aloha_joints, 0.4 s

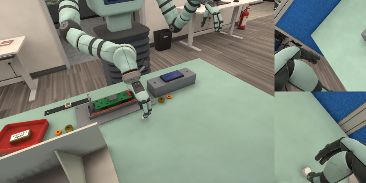R joints 54 24 -50 57 47 -63 62, 630 -146 897, 0 0 -100, 100 -1 0, 28, tips 13 19 104, 18 60 105, 4 61 105. L joints 17 17 18 128 75 -140 54, 413 329 1054, 0 0 -100, -100 0 0, 81, tips 13 10 103, 18 -89 104, 3 -90 105. Torso joints 358. Base. Camera 1010 -301 1293, -75 27 -60, 40 91 -9
[0.296, 0.298, 0.319, 2.232, 1.302, -2.439, 0.939, 1.00, 0.013, 0.010, 0.103, 0.018, -0.089, 0.104, 0.003, -0.090, 0.105, 0.944, 0.422, -0.879, 0.991, 0.814, -1.098, 1.085, 0.35, 0.013, 0.019, 0.104, 0.018, 0.060, 0.105, 0.004, 0.061, 0.105, 0.358, 0.000, 0.000, 0.000]

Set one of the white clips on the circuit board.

[0.296, 0.298, 0.319, 2.231, 1.302, -2.439, 0.939, 1.00, 0.013, 0.010, 0.103, 0.018, -0.089, 0.104, 0.003, -0.090, 0.105, 0.941, 0.406, -0.886, 0.951, 0.797, -1.058, 1.070, 0.37, 0.013, 0.018, 0.104, 0.018, 0.061, 0.105, 0.004, 0.060, 0.105, 0.358, 0.000, 0.000, 0.000]
